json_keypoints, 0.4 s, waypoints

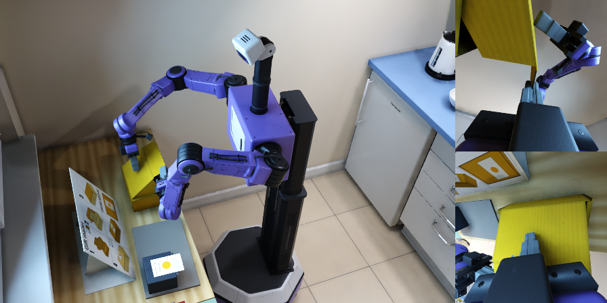R 533 -158 147, -8 33 -94, 11 -93 -34, 0. L 420 -76 191, -4 -100 7, 39 5 92, 2. Base. Camera 540 1340 1629, -20 -70 -69, -97 24 3
{"right": {"points": [543.2, -197.6, 259.5, 532.1, -148.4, 150.1, 534.3, -167.1, 143.3]}, "left": {"points": [425.0, 44.1, 182.3, 424.7, -75.0, 200.6, 416.2, -76.1, 180.4]}, "base": [0.0, 0.0, 0.000]}

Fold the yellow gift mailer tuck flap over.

{"right": {"points": [542.8, -197.2, 256.8, 531.1, -147.6, 147.7, 533.3, -166.2, 140.8]}, "left": {"points": [425.1, 41.5, 163.3, 417.7, -78.7, 167.9, 423.0, -78.0, 148.1]}}
